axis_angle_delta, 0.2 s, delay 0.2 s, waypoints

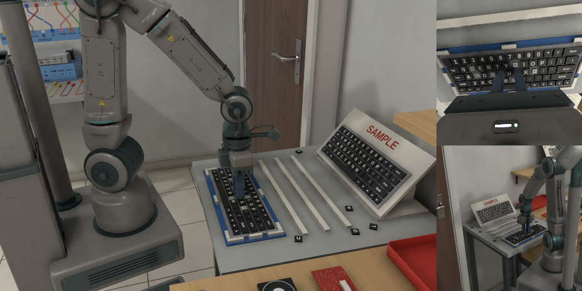R 325 -129 26, 0 0 -100, -26 -97 0, 22. Base. Camera -25 -799 518, 37 82 -44, 90 -43 -5

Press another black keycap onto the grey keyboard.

position: 0.0 0.0 0.6; rotation: -0.13 -0.55 -0.83 0.4; gripper: 0.8
base: 0.0 0.0 0.0
